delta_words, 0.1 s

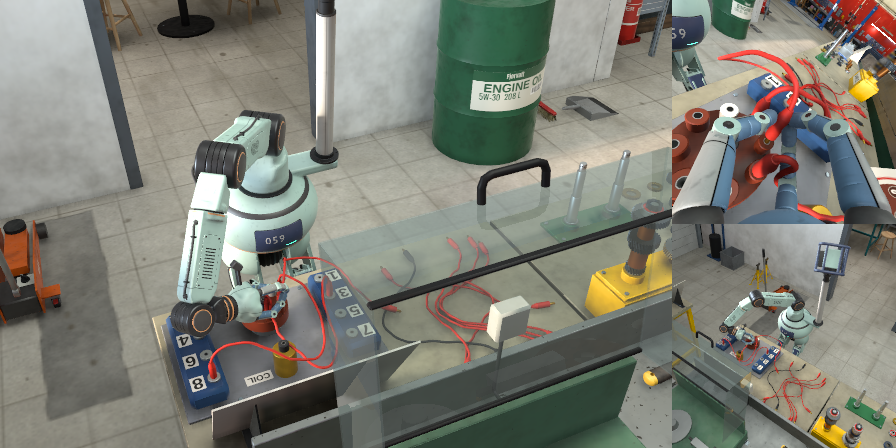R -165 1142 1236, 70 31 64, 68 -1 -74, 10, tips 0 -17 147, 10 9 145, -2 8 141. Base. Camera 1280, -2 60 80, 100 3 0

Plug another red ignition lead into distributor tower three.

R left 6 down 2 near 5 tipaway 0 close 10t500515493i486489492m503491496 B500500500
